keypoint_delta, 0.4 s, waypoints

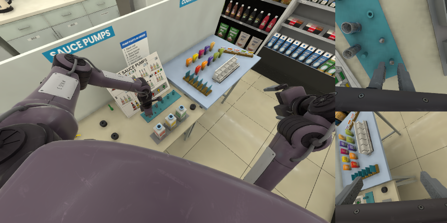R 411 389 260, 20 77 61, 44 49 -75, 110. L -129 750 410, 0 100 0, 26 0 -96, 23. Base. Camera 1580, 0 87 50, 100 0 0

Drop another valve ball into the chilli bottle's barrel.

R500500500 L500520499498500500502500501
